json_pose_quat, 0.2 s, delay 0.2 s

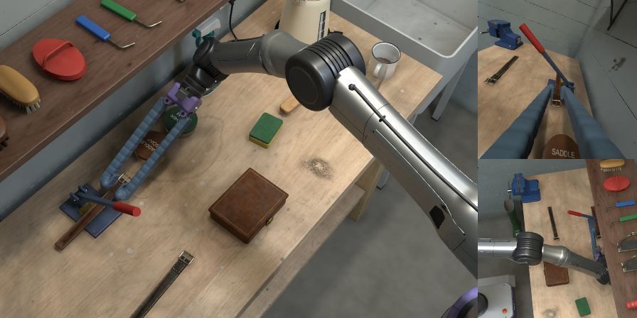R 958 145 63, 9 83 -56, 98 2 19, 21. Camera 225 659 1478, 32 -46 -83, -77 -63 5
{"arm": {"position": [0.958, 0.145, 0.063], "rotation": [0.272, -0.583, -0.662, -0.385], "gripper": 0.021}}

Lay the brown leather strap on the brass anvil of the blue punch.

{"arm": {"position": [0.982, 0.145, 0.047], "rotation": [0.265, -0.584, -0.657, -0.397], "gripper": 0.042}}
